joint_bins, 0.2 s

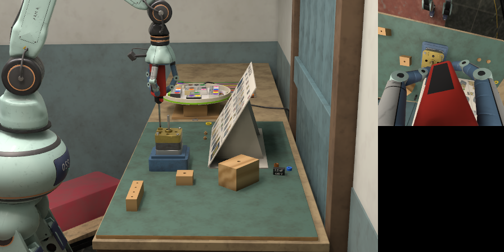R joints -12 9 113 0 53 -59, 398 89 255, -2 1 -100, 32 95 1, 38, tips 0 -27 144, 34 10 146, -10 16 144. Torso joints 306. Base. Camera 614 -1718 693, -7 95 -29, 100 6 -2

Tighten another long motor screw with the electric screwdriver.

128 129 128 128 128 129 43 128 128 128 128 128 128 128 128 128 128 128 128 128
